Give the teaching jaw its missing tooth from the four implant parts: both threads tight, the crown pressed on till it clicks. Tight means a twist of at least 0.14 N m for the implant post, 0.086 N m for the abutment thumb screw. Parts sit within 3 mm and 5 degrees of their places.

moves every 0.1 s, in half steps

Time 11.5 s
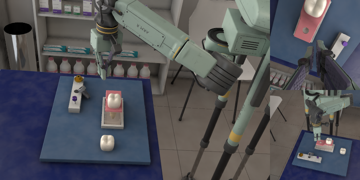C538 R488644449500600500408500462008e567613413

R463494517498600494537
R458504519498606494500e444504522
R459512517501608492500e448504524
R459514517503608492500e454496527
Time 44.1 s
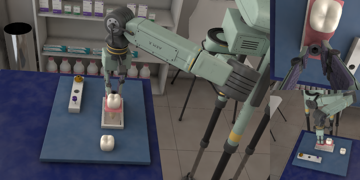C538 R497659445500600500403500475024e579614409

hold
R502500500500526500500
R502500500500572500500
R502500500500608500500
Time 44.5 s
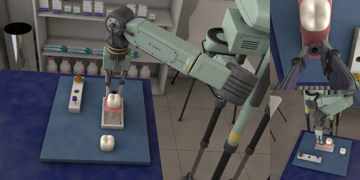C538 R498659445500600500400500508023e578617408

R500500500500620500500e489530491
R500500500500620500500e492518495
R500500500500620500500e502500500
R500500500500622500500e498502500
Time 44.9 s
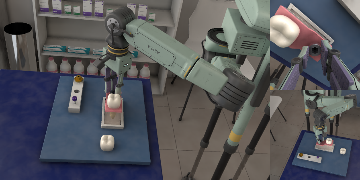C538 R498659445500600500442500582023e576621407

R500500500500622500500e502498500
R500500500500618500500e500500500
R500500498500620500500e502498500
R500500498500620500500e498502500
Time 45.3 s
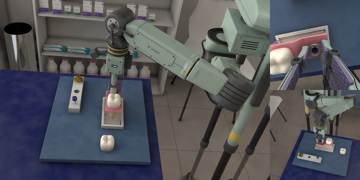C538 R498659445500600500526500597023e576621407

R500500498500618500500e500500500
R500500500500620500500e502498500
R500500498500620500500e500500500
R498500498500620500500e500500500
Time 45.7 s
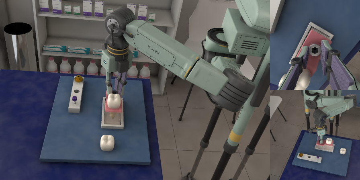C538 R498659445500600500590500543023e576621407

R498500498500620500500e498502500
R500500500500622500500e498500500
R500500500500620500500e498502500
R500500500500620500500e502494502
